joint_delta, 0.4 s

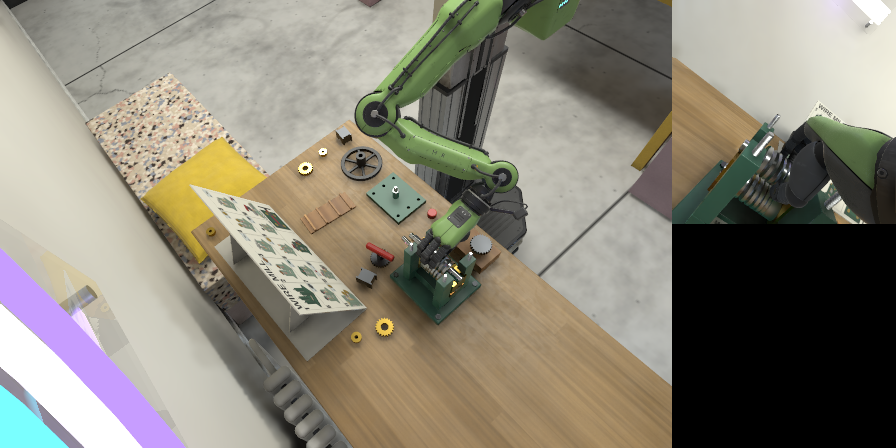R joints -25 61 120 -109 110, 292 -538 137, -5 -38 -92, 1 -93 38, 35, tips 14 21 124, 21 71 125, 4 71 125, -13 71 122. Torso joints 810. Base. Camera 547 -910 1071, -45 24 -86, 63 76 -11

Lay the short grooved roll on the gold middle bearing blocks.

R501501506493499485t502537487i499480494m500489496r500495499 T492 B500500500
